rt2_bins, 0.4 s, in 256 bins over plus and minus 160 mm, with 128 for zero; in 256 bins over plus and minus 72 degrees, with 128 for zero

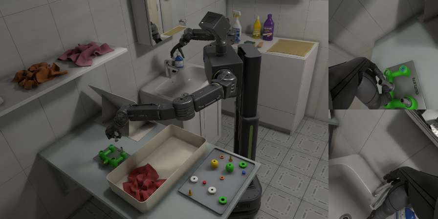R 274 -537 206, 0 0 -100, 90 -43 0, 81, tips 13 -10 103, 18 89 104, 3 90 105, -11 90 102, -24 88 86. L 686 299 142, 0 0 -100, -97 24 0, 4, tips 14 -26 90, 16 -48 91, 6 -38 56, -8 -35 50, -18 -34 45. Base. Camera 368 1423 1038, 3 -83 -55, -99 4 -11

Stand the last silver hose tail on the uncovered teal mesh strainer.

0 127 128 128 128 128 128 0 128 128 128 128 128 128 128 128 128 128 128 128 128 128 128 127 128 129 128 128 128 255 128 128 128 128 128 128 128 128 128 128 128 128 128 128 128 138 129 124
